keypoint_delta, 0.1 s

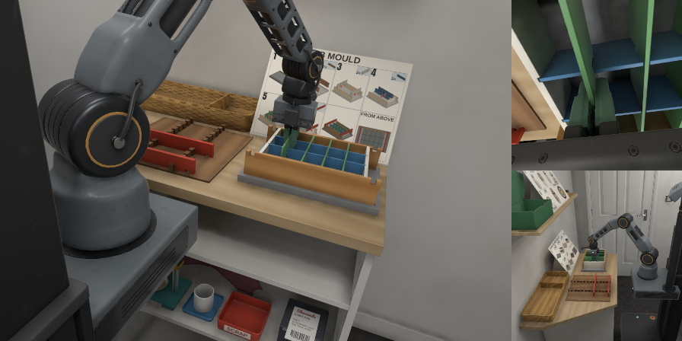R 121 330 818, 0 100 1, 95 0 -31, 3. Base. Camera 415, 5 46 89, 99 -11 0

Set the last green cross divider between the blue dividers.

R500505500504500499496500502 B500500500
